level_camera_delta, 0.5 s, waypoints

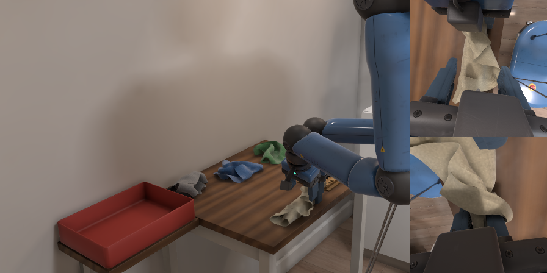R 302 686 1345, 0 100 0, -77 0 64, 25. L 250 615 1257, 15 87 47, 71 23 -67, 62. Base. Camera 702, -2 33 94, 100 5 0

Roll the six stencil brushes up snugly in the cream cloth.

R500500500500500500499 L482500502481499488518 B500500500
